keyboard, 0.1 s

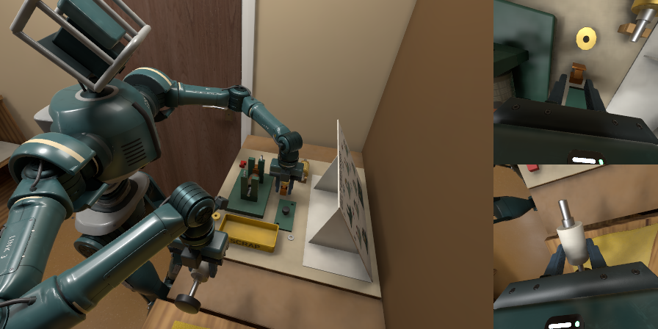R -87 539 303, 0 100 0, 96 0 -26, 39. L 148 667 687, 0 100 0, 97 0 -26, 34. Base. Camera 715, 1 63 78, 100 -2 0

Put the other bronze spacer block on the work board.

R> x8 L> a1 r24
